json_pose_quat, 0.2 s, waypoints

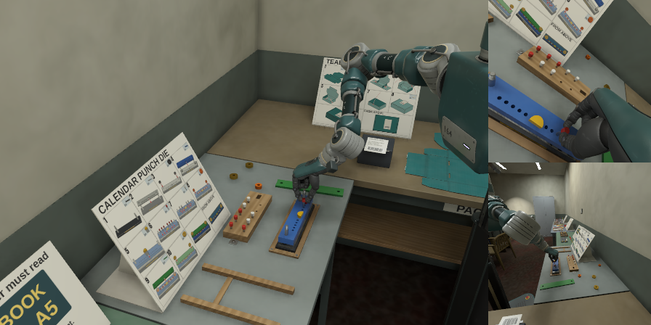R 364 -260 880, 1 1 -100, 88 -47 0, 0, tips 15 36 124, 16 57 125, 6 45 63, -10 43 55, -22 42 51. Base. Camera 676 831 1632, -10 -87 -49, -99 12 0
{"arm": {"position": [0.364, -0.260, 0.880], "rotation": [0.003, -0.857, -0.516, -0.005], "gripper": 0.000, "thumb": [0.015, 0.036, 0.124], "index": [0.016, 0.057, 0.125], "middle": [0.006, 0.045, 0.063], "ring": [-0.010, 0.043, 0.055], "little": [-0.022, 0.042, 0.051]}, "base": [0.000, 0.000, 0.000]}

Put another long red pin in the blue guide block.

{"arm": {"position": [0.364, -0.260, 0.864], "rotation": [0.004, -0.855, -0.519, -0.005], "thumb": [0.016, 0.046, 0.121], "index": [0.018, 0.047, 0.122], "middle": [0.006, 0.045, 0.062], "ring": [-0.010, 0.043, 0.056], "little": [-0.021, 0.041, 0.051]}, "base": [0.001, 0.000, 0.000]}
